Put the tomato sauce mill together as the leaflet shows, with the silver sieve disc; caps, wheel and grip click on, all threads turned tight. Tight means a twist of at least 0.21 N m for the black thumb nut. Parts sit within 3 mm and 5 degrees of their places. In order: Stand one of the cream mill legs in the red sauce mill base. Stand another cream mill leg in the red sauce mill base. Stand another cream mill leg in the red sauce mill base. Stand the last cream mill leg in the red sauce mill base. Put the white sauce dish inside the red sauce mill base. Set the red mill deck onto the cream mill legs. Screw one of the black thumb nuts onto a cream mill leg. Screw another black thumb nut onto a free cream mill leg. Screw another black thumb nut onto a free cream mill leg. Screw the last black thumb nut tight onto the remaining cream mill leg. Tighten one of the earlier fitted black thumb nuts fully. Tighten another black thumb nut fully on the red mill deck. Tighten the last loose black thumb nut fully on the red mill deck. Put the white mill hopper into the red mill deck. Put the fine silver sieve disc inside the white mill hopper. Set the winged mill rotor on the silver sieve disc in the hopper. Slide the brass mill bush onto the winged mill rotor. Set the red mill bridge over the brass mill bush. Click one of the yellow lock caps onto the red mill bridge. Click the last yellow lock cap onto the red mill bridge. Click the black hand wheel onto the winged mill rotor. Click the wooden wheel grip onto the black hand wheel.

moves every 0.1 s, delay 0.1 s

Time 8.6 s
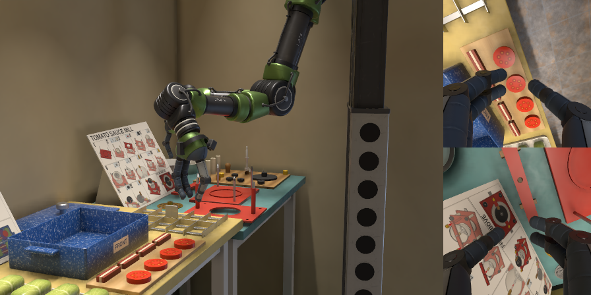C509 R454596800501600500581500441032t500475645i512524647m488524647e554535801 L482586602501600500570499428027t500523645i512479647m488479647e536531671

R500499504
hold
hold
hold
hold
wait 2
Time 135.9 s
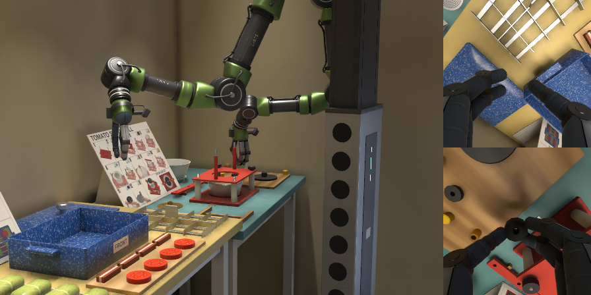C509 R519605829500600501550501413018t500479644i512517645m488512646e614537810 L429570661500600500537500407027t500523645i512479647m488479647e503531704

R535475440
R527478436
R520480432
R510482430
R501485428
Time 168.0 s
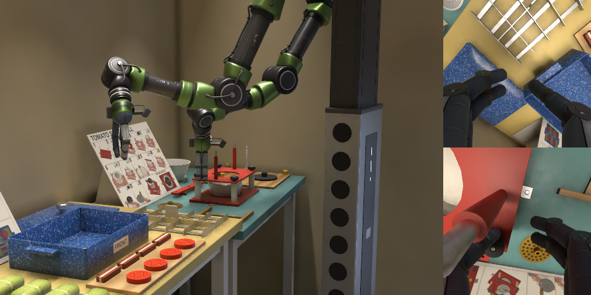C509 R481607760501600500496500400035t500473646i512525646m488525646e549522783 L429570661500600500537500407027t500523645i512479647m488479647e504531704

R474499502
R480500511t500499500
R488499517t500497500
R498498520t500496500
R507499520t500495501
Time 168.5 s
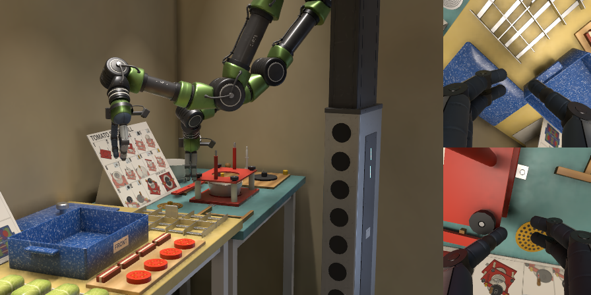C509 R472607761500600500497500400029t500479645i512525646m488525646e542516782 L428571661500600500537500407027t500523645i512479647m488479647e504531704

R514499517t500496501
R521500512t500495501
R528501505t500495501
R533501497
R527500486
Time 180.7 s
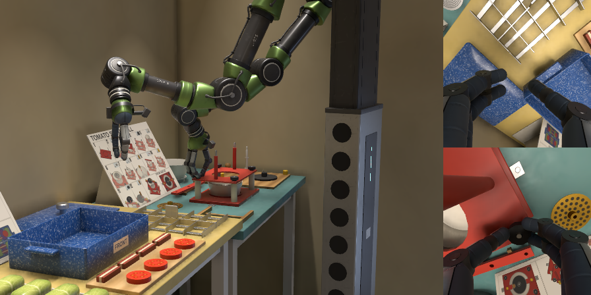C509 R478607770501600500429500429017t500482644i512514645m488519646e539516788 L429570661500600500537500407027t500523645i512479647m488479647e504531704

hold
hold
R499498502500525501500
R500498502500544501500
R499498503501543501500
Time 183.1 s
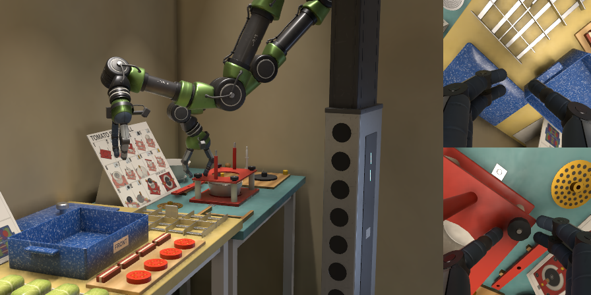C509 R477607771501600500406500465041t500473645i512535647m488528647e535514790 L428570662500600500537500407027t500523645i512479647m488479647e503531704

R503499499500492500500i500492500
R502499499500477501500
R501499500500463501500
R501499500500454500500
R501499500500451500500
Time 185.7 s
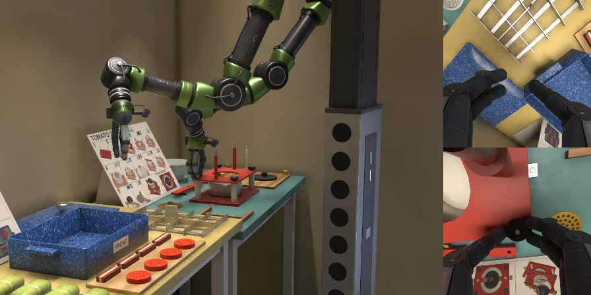C509 R477607770500600500463500407025t500478646i512520647m488518647e544520787 L429570661500600500537500407027t500523645i512479647m488479647e504531704

R502499501500512500500t500518493i500487495m500488495
R502499500500534501500t500518493i500486495m500488496
R502499500500554501500t500520492i500483494m500486495
R502499500500567500500t500523489i500481492m500483493
R501498501500560499500t500526487i500480492m500481492
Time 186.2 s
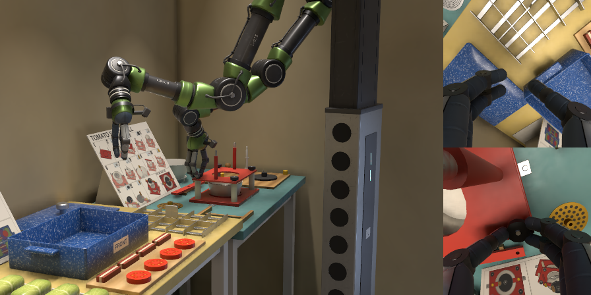C509 R477607770500600500432500427018t500481645i512516646m488517646e538516788 L429570661500600500537500407027t500523645i512479647m488479647e504531704

R500498502500541499500t500529484i500480491m500477490
R500498503t500531483i500480491m500475489
Rt500530484i500483492
Rt500529485m500473488
hold
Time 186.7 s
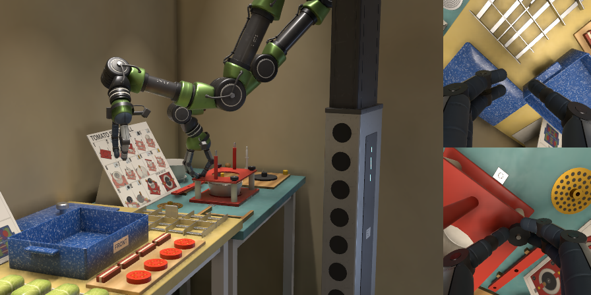C509 R478607769501600500407500462016t500482644i512512645m488519646e535514789 L429570661500600500537500407027t500523645i512479647m488479647e504531704

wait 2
Rt500522490i500488495m500479492
Rt500508497i500496498m500492498
Rt500499500i500501500m500501500
Rt500498500i500502500m500502500
Rt500497500i500502500m500503500
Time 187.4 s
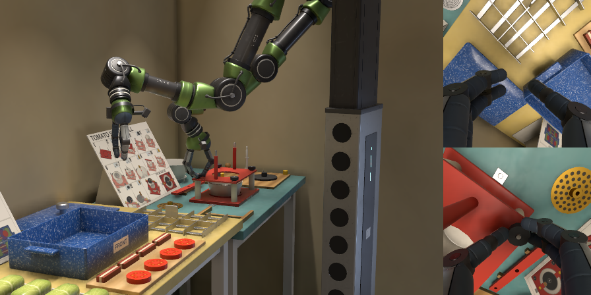C509 R478607769501600499407500463019t500481644i512514645m488520646e535513789 L429570661500600500537500407027t500523645i512479647m488479647e504531704

Rt500497500i500502500m500504500
Ri500501499m500503500
hold
hold
R502498500i500499499
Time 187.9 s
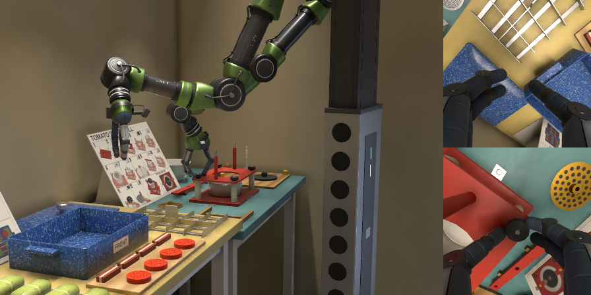C509 R477607771501600500407500464028t500477644i512519646m488524646e534513790 L429570662500600500537500407027t500523645i512479647m488479647e504531704

Rt500501500
R502498501500493500500i500498499
R502498501500485500500
R502498500500479500500i500498499
R501498500500476500500
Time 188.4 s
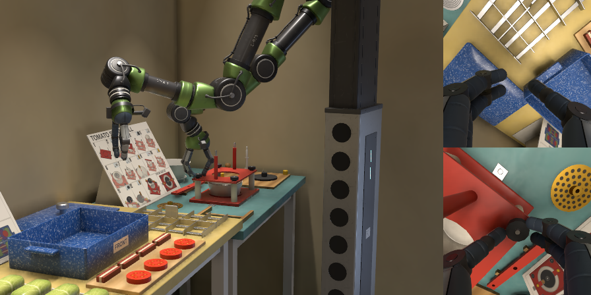C509 R477607771501600500410500455027t500477644i512519645m488524646e535514789 L429570662500600500537500407027t500523645i512479647m488479647e504531704

R501498500500476501500i500497499
R501498500500476501500
R502498500500476501500i500497499
R502498500500475500500
R502498500500475500500t500501499i500496499
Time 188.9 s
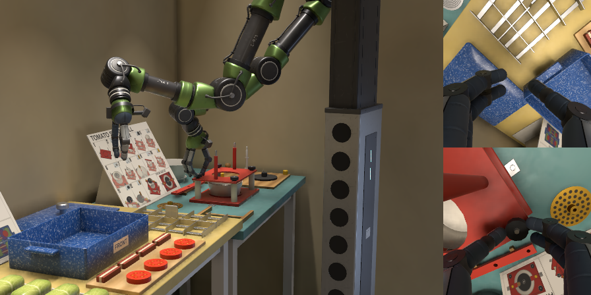C509 R477606770500600500430500429027t500478644i512519645m488524646e539517788 L429570661500600500537500407027t500523645i512479647m488479647e504531704

R502498501500475500500
R502498501501476500500i500497500
R501496500501477500500
R501488500500483500500
R502478500500490501500
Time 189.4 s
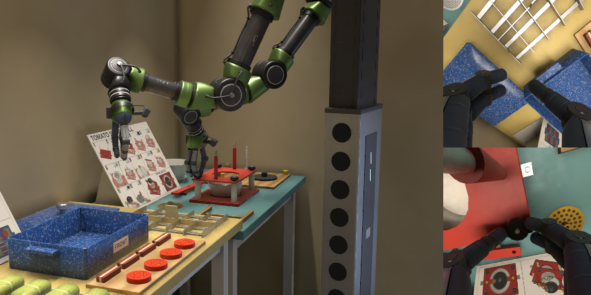C509 R477606770501600500455500411026t500478644i512518645m488524646e543519787 L429570661500600500537500407027t500523645i512479647m488479647e504531704

R504471499498494504500t500499500i500502500
R507470497496495507500t500498501i500506501
R511468497495494510500t500497501i500508501
R515467497495494511500t500497502i500506502
R519469496495493511500i500504501m500501500
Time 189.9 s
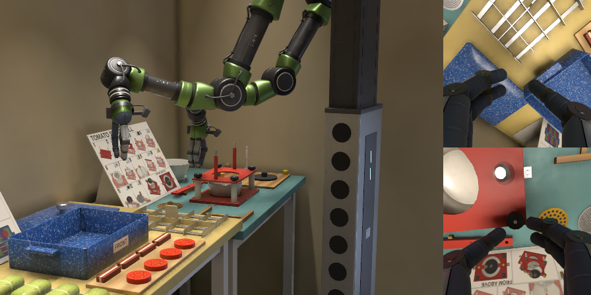C509 R478595769493600496467494406030t500476644i512522646m488524646e556528792 L429570662500600500537500407027t500523645i512479647m488479647e504531704

R521472494495493511500t500498501
R524474494495493511500
R525474493495493511500i500501500
R528475492497489509500
R530477491501484506500
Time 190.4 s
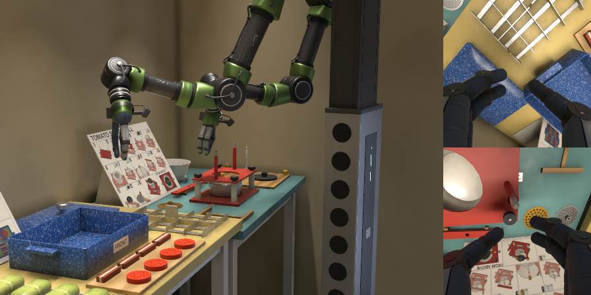C509 R486583767479597487478483404034t500474645i512525646m488525646e572535798 L429570661500600500537500407027t500523645i512479647m488479647e504531704

R530482490504480502500
R527486491507479498500
R524491491508479496500
R522495492508480494500
R520499492508481493500
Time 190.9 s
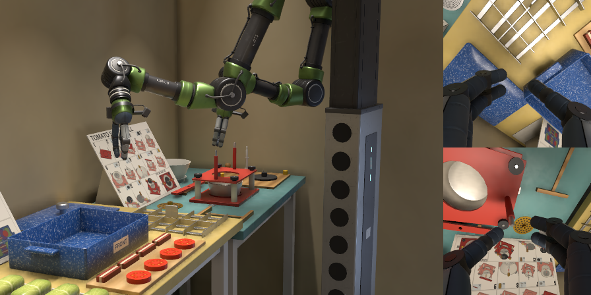C509 R496577763480597488502488401034t500474645i512525646m488525646e579537800 L429570662500600500537500407027t500523645i512479647m488479647e504531704

R519502493508482492500
R518505493508483491500
R517508493508484491500
R515510494507483492500
R514513495505482493500
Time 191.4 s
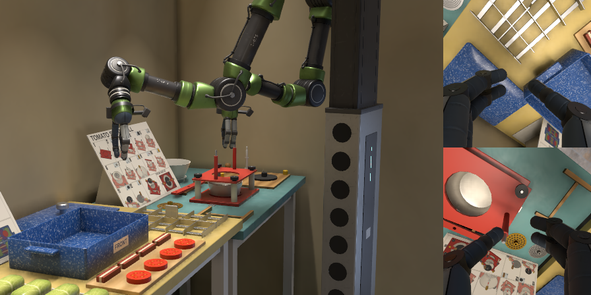C509 R504579760493600495526497404034t500474645i512525646m488525646e580537799 L429570662500600500537500407027t500523645i512479647m488479647e504531704

R512515496503480495500
R511517497502478498500
R509518497501476500500
R508519498500475500500
R507521498499475500500
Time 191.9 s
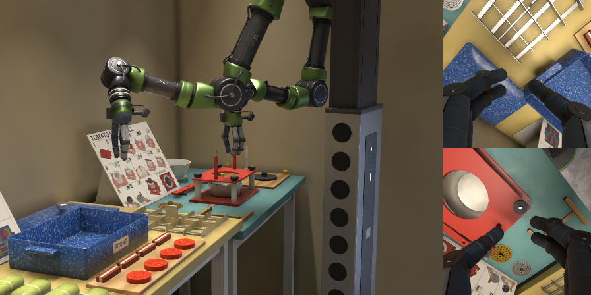C509 R509586759500600500555500417034t500474645i512525646m488525646e584537801 L429570662500600500537500407027t500523645i512479647m488479647e504531704

R506523499499475500500
R505525499500477501500
R504527500500480501500
R502529500500487500500
R501531500500493500500
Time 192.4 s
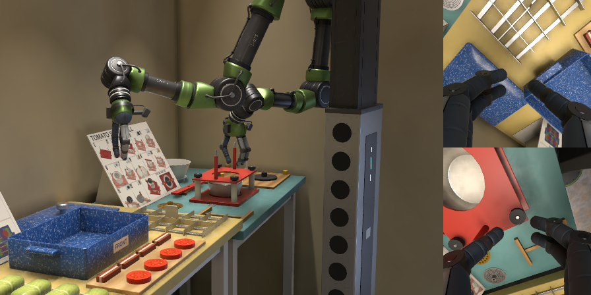C509 R510594758500600500577500436034t500474645i512525646m488525646e588538804 L429570662500600500537500407027t500523645i512479647m488479647e503531704

R501531500
R501528500
R502519500
R501510500
hold
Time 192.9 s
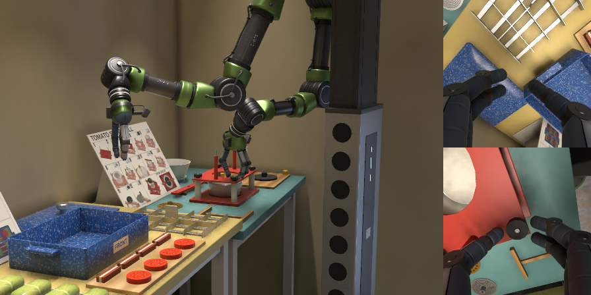C509 R510606758500600501581500441034t500474645i512525646m488525646e588538804 L429570661500600500537500407027t500523645i512479647m488479647e503531704

hold
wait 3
R501500500
R499500500
hold
hold
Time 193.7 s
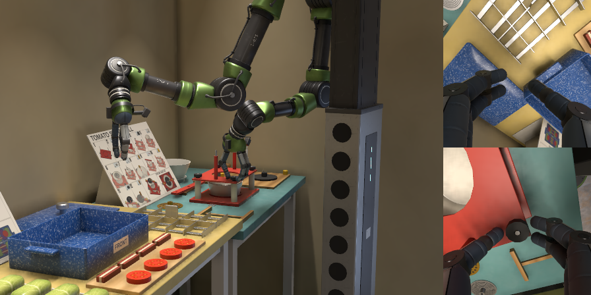C509 R510607758500600500581500441034t500474645i512525646m488525646e588538804 L429570662500600500537500407027t500523645i512479647m488479647e504531704

hold
R501500500
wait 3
R502499500t500504500i500496500m500497500
Rt500505500i500495500m500496500
Rt500505500m500496500
R502500501t500505500i500495500m500496500
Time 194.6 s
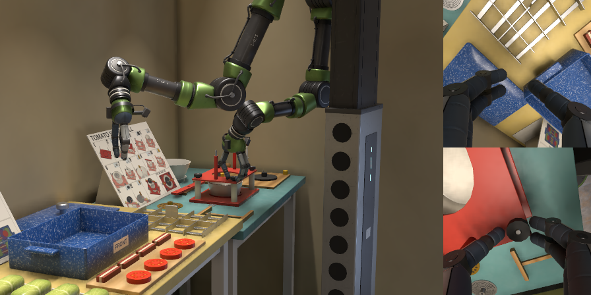C509 R509607758500600500581500441029t500477645i512523646m488523646e588538804 L429570662500600500537500407027t500523645i512479647m488479647e504531704

Rt500505500i500499500m500496500
Rt500501500m500496500
Rt500499500i500501500m500496501
Rm500496501
Rt500501500i500499500m500501500
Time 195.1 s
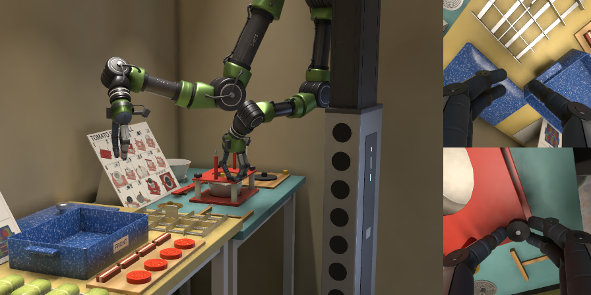C509 R510607758500600500581500441024t500479646i512522647m488517647e588538804 L429570661500600500537500407027t500523645i512479647m488479647e503531704

Rt500513495i500490497m500492496
Rt500521491i500484494m500486493
Rt500516494i500488496m500489496
R501499500499503500500t500518492i500486495m500487495
R502498500499517500500t500521491i500484494m500485494
R502499501500534500500t500522490i500483494m500484494
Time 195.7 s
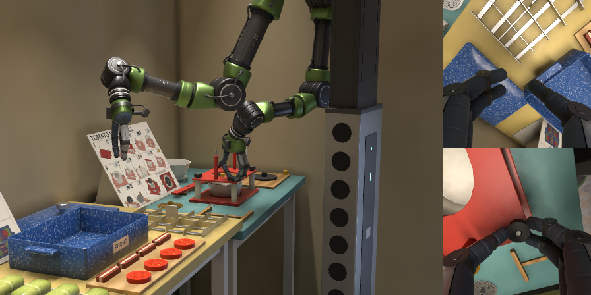C509 R509607758500600500580500440019t500482645i512519646m488516646e587538804 L429570662500600500537500407027t500523645i512479647m488479647e504531704

R502499501500547500500t500524489i500482493m500482493
R502499501500551500500t500526487i500479492m500480492
R502498501501539500500t500529484i500477490m500478490
R503498501501523500500t500531483i500476489m500477489
Rm500478490
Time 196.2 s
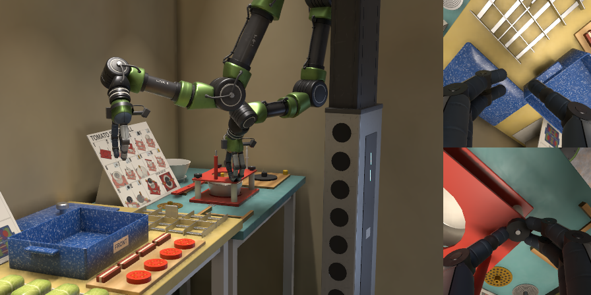C509 R509607758500600499537499407017t500482644i512519646m488514645e580537798 L429571661500600500537500407027t500523645i512479647m488479647e504531704

Rt500530484m500481491
hold
hold
R505499501500521500500
R505499501500538499500
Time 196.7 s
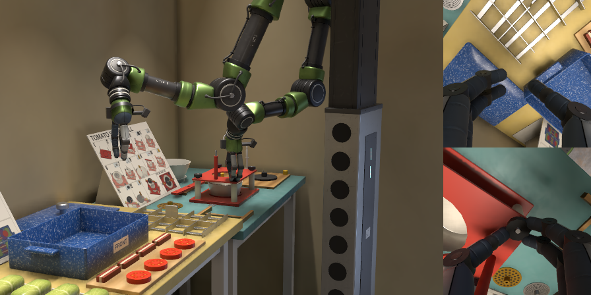C509 R509607758500600499533499406016t500483644i512519646m488512645e580536797 L429570662500600500537500407027t500523645i512479647m488479647e504531704

R505498501500537499500
R505498501501524499500i500475489m500484493
hold
hold
R505498500500503500500
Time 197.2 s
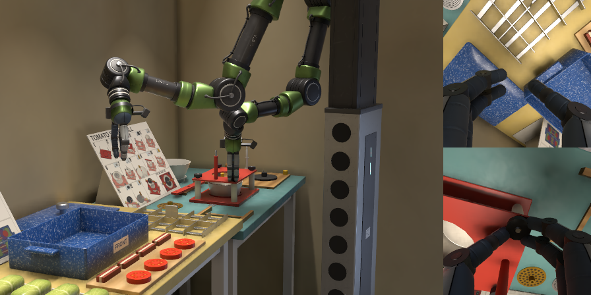C509 R509607758500600500499500400015t500483644i512519646m488511644e575535795 L429571662500600500537500407027t500523645i512479647m488479647e504531704

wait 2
Rt500523489i500480492m500489496
Rt500508497i500493498m500496499
Rt500499500i500501500m500501500
Rt500498500i500502500m500502500
R505499500t500497500i500503500m500503500
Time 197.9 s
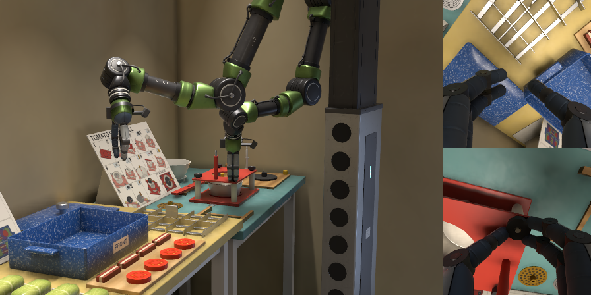C509 R509607758500600499498499400019t500480645i512520646m488513645e575535795 L429570662500600500537500407027t500523645i512479647m488479647e504531704

Rt500497500i500504500m500503500
Rt500493500i500507500m500513500
Rt500492500i500504500m500516501
Rt500495500m500516501
Rt500499501m500507501
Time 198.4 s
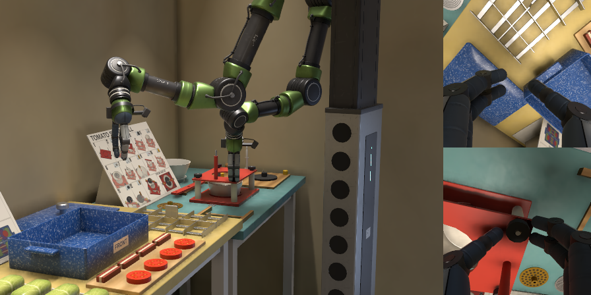C509 R510607758500600500497500400038t500471645i512527646m488527646e575535795 L429570661500600500537500407027t500523645i512479647m488479647e504531704

Rm500500501
hold
R501500500500498500500
R501500500500485500500
R501499500500469500500
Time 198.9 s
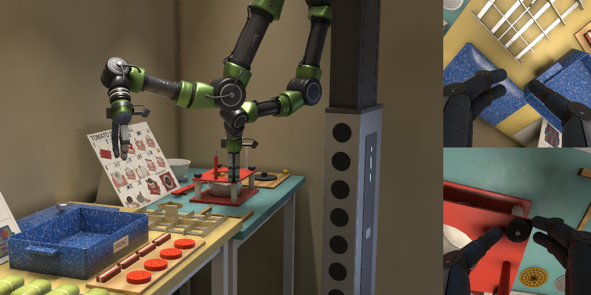C509 R510607758500600500500500400038t500472646i512527646m488527647e576535795 L429570662500600500537500407027t500523645i512479647m488479647e504531704

R501499500500457500500
R501499500500452501500
R501499500500451501500
R501499500500453501500
R501499500500465501500
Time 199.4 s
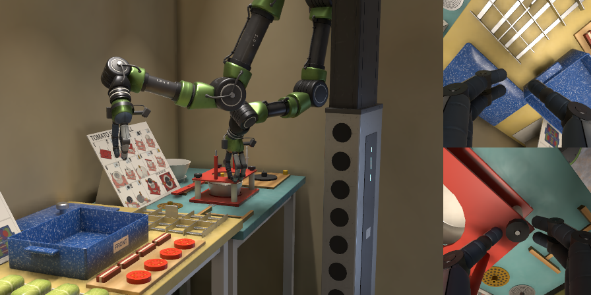C509 R510607758501600499554499416038t500472646i512527646m488527647e582537799 L429570662500600500537500407027t500523645i512479647m488479647e504531704

hold
R501499500500492501500
hold
hold
hold
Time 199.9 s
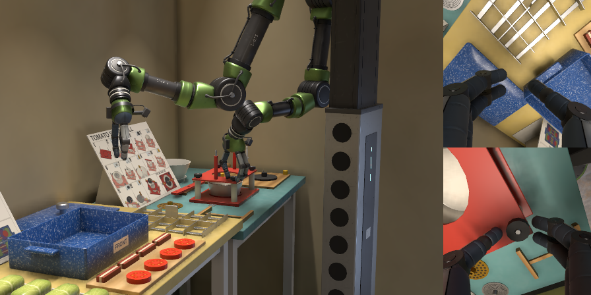C509 R509607758500600500572500431038t500472646i512527646m488527647e586538803 L429570661500600500537500407027t500523645i512479647m488479647e503531704

R502500501t500506500i500495500m500494500
hold
Rt500506500
Rt500506500i500495500m500494500
Rt500506500i500496500m500494500
Rt500501500i500495501m500494500
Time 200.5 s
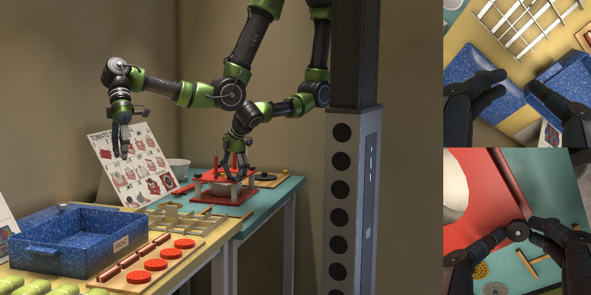C509 R510607758500600500572500431025t500479646i512521646m488520647e586538803 L429570662500600500537500407027t500523645i512479647m488479647e504531704

Ri500499500m500499499
Rt500514494i500491497m500490496
Rt500527487i500482492m500482492
Rt500535481i500476489m500475489
R502499500500512500500
R502499500500534500500
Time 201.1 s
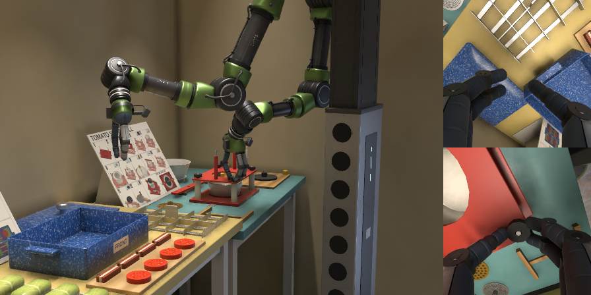C509 R509607758500600500572500430019t500482645i512518646m488517646e586538803 L429570662500600500537500407027t500523645i512479647m488479647e504531704

R503499501500555500500t500532483i500476489
R502499500500568500500i500477490
R501498500500561500500
R500498499501541500500i500481491m500474488
hold
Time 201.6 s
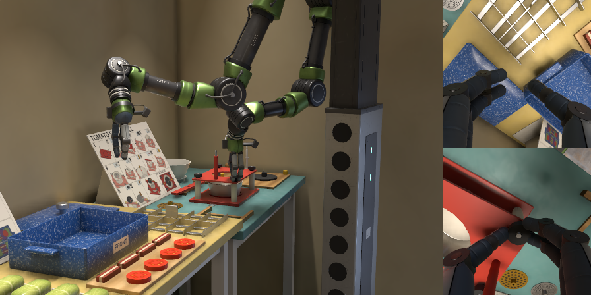C509 R510608759500600499517499401017t500482644i512515645m488518646e578536797 L429570662500600500537500407027t500523645i512479647m488479647e504531704

hold
R498498499
Ri500483492m500471487
hold
hold
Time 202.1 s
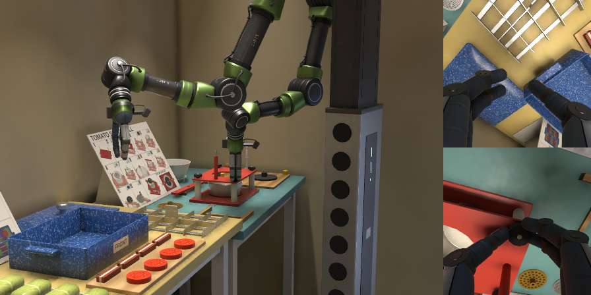C509 R511607759501600500500500400019t500482645i512515645m488520647e576535795 L429570662500600500537500407027t500523645i512479647m488479647e503531704

Rt500516493i500491497m500485495
Rt500501500i500499500m500499500
Rt500499500i500501500m500501500
R497498499t500498500i500503500m500502500
Rt500497500i500504500m500503500
Rt500496500i500508500m500504500
Rt500494500i500510501m500504500
Rt500496500i500510501
Rm500501500
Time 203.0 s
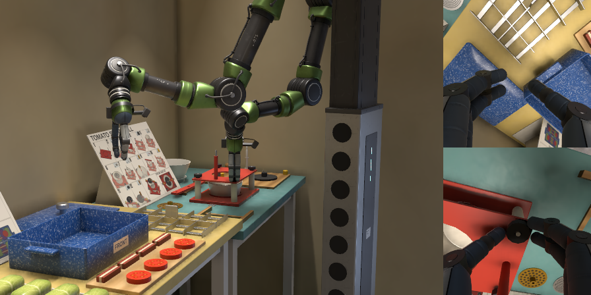C509 R510607758500600500499500400033t500474645i512524646m488525647e575535795 L429570661500600500537500407027t500523645i512479647m488479647e503531704

Ri500501501
Rm500499500
hold
R501499500500496500500
R501498500500489500500
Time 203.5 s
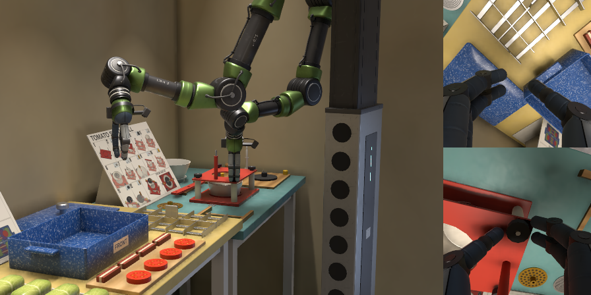C509 R510607758500600500499500400034t500474645i512525647m488525647e575535795 L429570662500600500537500407027t500523645i512479647m488479647e504531704

R501498500500482500500
R501498500500477500500
R501498501500476500500
R501498501500476500500
R501492501500480501500
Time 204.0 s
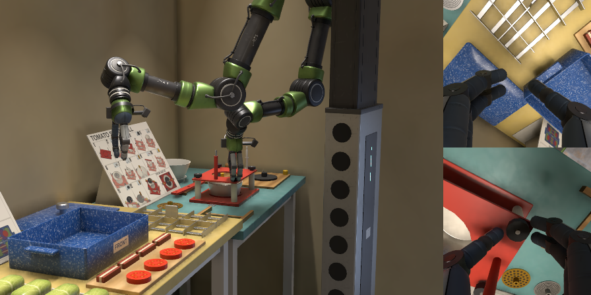C509 R510607758501600500524500403034t500474645i512525647m488525647e578536796 L429570661500600500537500407027t500523645i512479647m488479647e504531704

R502483500500487501500
R503475505500492501500
R506470513500494500500
R512470528500492500500
R518471543500488500500
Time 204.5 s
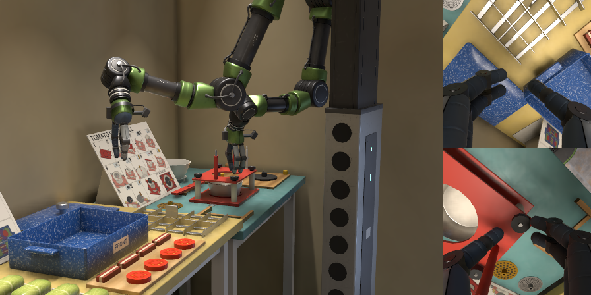C509 R510599760500600500541500409034t500474645i512525647m488525647e582537800 L429570661500600500537500407027t500523645i512479647m488479647e504531704

R522475556500484500500
R525480564500481500500
R527486568500480501500
R528492569500479501500
R527500566500480501500
